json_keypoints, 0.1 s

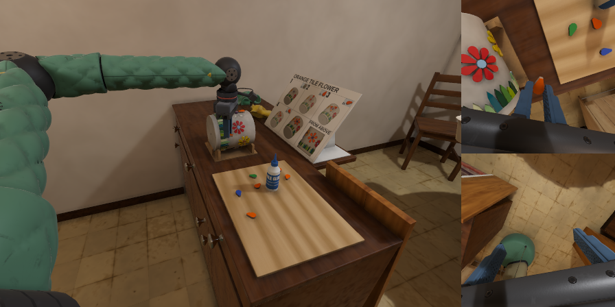R 652 -473 1130, 0 0 -100, 0 -100 0, 110. L 754 412 945, 0 0 -100, -97 -25 0, 18. Base. Head 30 30. Camera 138 45 1286, 74 43 -51, 50 -87 0
{"right": {"points": [651.8, -472.7, 1250.4, 651.6, -407.6, 1130.5, 651.5, -537.6, 1130.4]}, "left": {"points": [753.2, 412.1, 1064.8, 735.3, 407.5, 944.7, 771.9, 417.1, 944.9]}, "base": [0.0, 0.0, 0.000], "head": [0.522, 0.532]}

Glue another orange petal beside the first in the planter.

{"right": {"points": [651.4, -472.6, 1250.7, 651.4, -407.5, 1130.7, 651.3, -537.5, 1130.7]}, "left": {"points": [797.4, 435.0, 1107.5, 783.3, 427.4, 987.3, 813.6, 444.6, 987.7]}, "base": [0.0, 0.1, 0.000], "head": [0.521, 0.532]}
